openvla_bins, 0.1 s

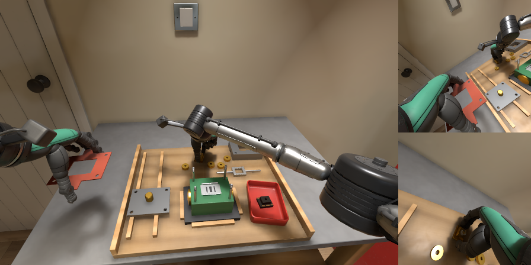R 2 74 672, -1 82 57, 21 -55 81, 36, tips 15 21 124, 24 72 125, 6 72 126, -10 40 66, -21 39 60. L -238 80 415, 19 74 64, -3 66 -75, 96, tips 16 16 121, 21 -100 126, 5 -114 123, -12 -113 119, -28 -100 105. Base. Camera 483, 1 -82 -57

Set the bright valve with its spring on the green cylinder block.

128 128 128 128 128 128 77 128 133 128 128 124 128 128 123 128 128 128 128 128 128 128 128 128 128 128 128 128 247 128 128 128 128 128 128 128 128 128 128 128 128 128 128 128 128 128 128
